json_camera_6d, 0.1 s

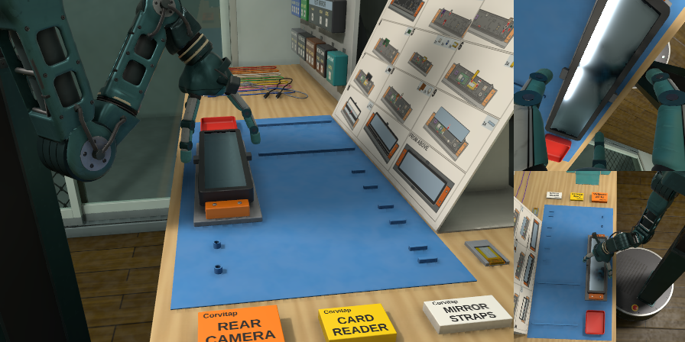R -87 -59 842, 3 92 40, -100 6 -7, 148, tips 0 -84 152, 73 42 152, -74 43 152. Base. Camera 370, -2 -91 -41
{"arm": {"position": [-0.087, -0.059, 0.842], "rotation": [0.093, 0.397, -0.913, -0.995, 0.061, -0.074], "gripper": 0.148, "thumb": [0.000, -0.084, 0.152], "index": [0.073, 0.042, 0.152], "middle": [-0.074, 0.043, 0.152]}, "base": [0.000, 0.000, 0.000]}

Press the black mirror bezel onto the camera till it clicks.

{"arm": {"position": [-0.087, -0.069, 0.837], "rotation": [0.092, 0.397, -0.913, -0.995, 0.061, -0.074], "gripper": 0.148, "thumb": [0.000, -0.084, 0.152], "index": [0.073, 0.043, 0.152], "middle": [-0.074, 0.042, 0.152]}, "base": [0.000, 0.000, 0.000]}
